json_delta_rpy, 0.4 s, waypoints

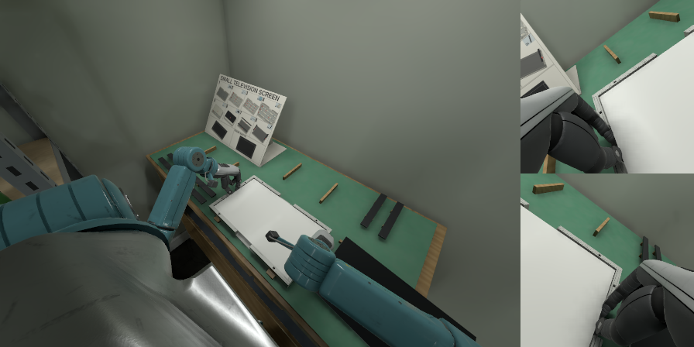R 384 122 33, 1 12 -99, 100 -8 0, 0, tips 12 38 124, 16 59 125, 7 44 73. L 384 453 34, 1 -13 -99, -100 -7 0, 1, tips 15 -35 124, 16 -59 125, 6 -44 75. Base. Head 45 43. Camera 124 58 555, 52 51 -69, 71 -71 0

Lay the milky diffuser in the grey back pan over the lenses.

{"right": {"position": {"x": -0.5, "y": -12.0, "z": 2.2}, "grip": 0.03, "thumb": {"thumb_x": 2.8, "thumb_y": -5.3, "thumb_z": 0.2}, "index": {"index_x": 0.0, "index_y": 1.0, "index_z": 0.0}, "middle": {"middle_x": 0.0, "middle_y": 0.0, "middle_z": 0.1}}, "left": {"position": {"x": 1.0, "y": 11.9, "z": 2.7}, "grip": 0.04, "thumb": {"thumb_x": 11.0, "thumb_y": 2.0, "thumb_z": 0.0}, "index": {"index_x": 0.0, "index_y": -2.0, "index_z": 0.0}, "middle": {"middle_x": 0.0, "middle_y": 0.1, "middle_z": 0.0}}, "base": {"forward": 0.0, "left": 0.1, "turn_left": 0.0}}
